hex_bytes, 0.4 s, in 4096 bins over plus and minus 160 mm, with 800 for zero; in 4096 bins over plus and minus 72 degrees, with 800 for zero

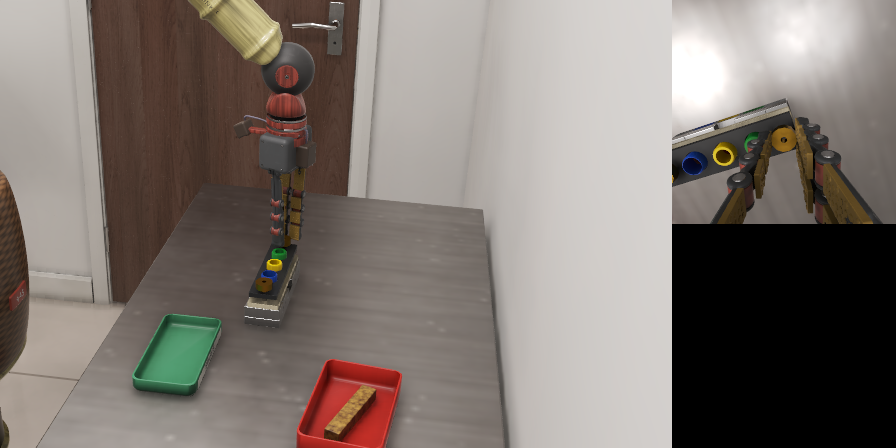R -53 656 1286, 0 100 -1, 42 1 91, 24. Camera 747, 2 45 90, 100 -5 0

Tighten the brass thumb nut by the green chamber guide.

80380A8008017FBDA1DA0
